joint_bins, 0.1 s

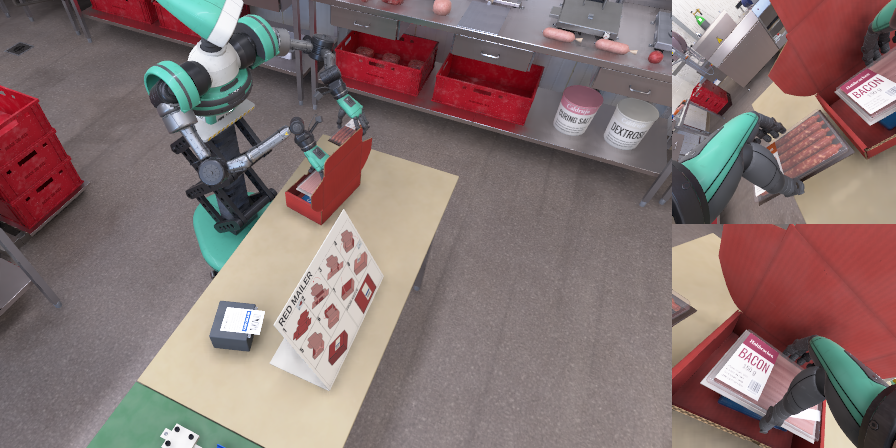R joints 48 11 -47 100 12 -95 47, 534 1 898, -1 -1 -100, 100 2 -1, 96, tips 15 -15 122, 21 96 126, 4 96 125, -13 96 122, -28 90 109. L joints 45 62 -38 126 46 -81 50, 484 227 944, 0 0 -100, -100 -2 0, 80, tips 15 1 125, 21 -95 127, 4 -94 125, -12 -94 122, -28 -93 108. Torso joints 249. Base. Camera 1303 -983 2119, -38 52 -77, 80 60 1

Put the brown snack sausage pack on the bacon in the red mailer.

125 129 125 124 126 135 130 214 128 128 128 128 128 128 128 128 128 128 128 128 128 128 128 128 128 128 127 128 128 129 172 128 128 128 128 128 128 128 128 128 128 128 128 128 128 128 128 128 128 128
